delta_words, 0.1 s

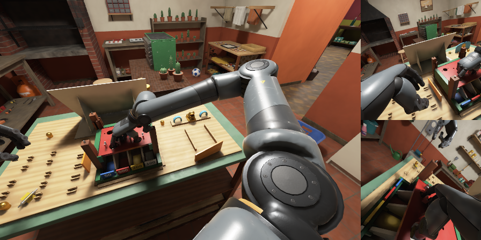R -232 455 389, -6 100 5, -98 -5 -20, 46, tips 16 3 123, 27 89 125, 6 44 72, -13 41 63. L -455 306 240, 40 91 13, 31 0 -95, 30, tips 16 -24 124, 26 -70 125, 6 -70 125, -13 -40 66. Base. Head -39 40. Camera 553, 0 64 77, 100 0 0

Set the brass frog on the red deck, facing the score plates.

R up 6 away 1 tipnear 2 tipright 2 open 1t500500500i500501500m500500502r500499504 L right 0 close 1t500500500i500501500m500500500r500500500 B500500500
